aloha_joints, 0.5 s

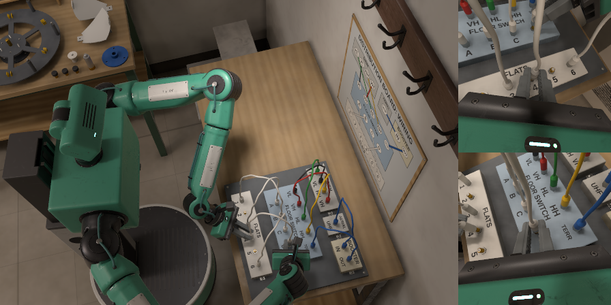R joints 79 59 -89 98 125 -52 -61, 606 -215 60, 9 74 -66, 99 -12 -1, 13. L joints 108 -8 -117 115 43 -72 119, 477 -169 66, 70 -28 -65, -37 -93 0, 13. Torso joints 604. Base. Camera 499 -709 1542, -3 50 -87, 99 -8 -9
[1.885, -0.137, -2.035, 2.001, 0.754, -1.261, 2.076, 0.12, 1.380, 1.036, -1.550, 1.714, 2.175, -0.903, -1.064, 0.12, 0.604, 0.000, 0.000, 0.000]

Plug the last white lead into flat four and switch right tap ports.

[1.864, -0.142, -2.050, 1.992, 0.733, -1.262, 2.083, 0.00, 1.361, 1.029, -1.550, 1.703, 2.172, -0.895, -1.078, 0.00, 0.604, 0.000, 0.000, 0.000]
